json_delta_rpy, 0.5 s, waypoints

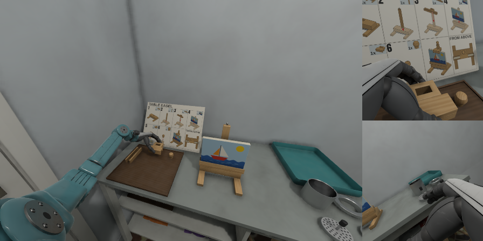R 412 -289 84, 34 90 -27, 94 -32 9, 96, tips 15 -12 123, 21 106 124, 4 106 125. L 561 536 70, 24 -60 -76, -92 -38 0, 66, tips 15 -4 125, 21 -85 125, 4 -86 125. Base. Head 38 26. Camera 187 57 535, 71 55 -44, 61 -79 0

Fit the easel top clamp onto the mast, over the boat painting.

{"right": {"position": {"x": 0.0, "y": -0.1, "z": -0.1}}, "left": {"position": {"x": 36.2, "y": -126.6, "z": 134.1}, "rotation": {"roll": -1.6, "pitch": 0.7, "yaw": 0.2}, "grip": 0.54, "thumb": {"thumb_x": 1.4, "thumb_y": -25.6, "thumb_z": -2.0}, "index": {"index_x": -0.5, "index_y": 16.4, "index_z": -1.3}, "middle": {"middle_x": 0.2, "middle_y": 8.9, "middle_z": -1.0}}, "base": {"forward": 0.1, "left": -0.1, "turn_left": 0.0}, "head": {"pan": -0.1, "tilt": 0.1}}
